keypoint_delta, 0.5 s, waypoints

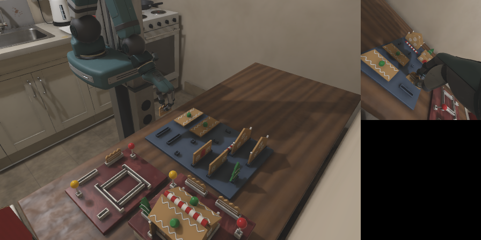R -52 469 696, 4 100 -3, 76 -5 -65, 1, tips 15 37 124, 23 53 125, 6 52 125. Base. Camera 1456, 0 61 79, 100 0 0

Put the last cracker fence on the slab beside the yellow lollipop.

R500500500504500497497500503t501510497i499495498m500494497 B533500500
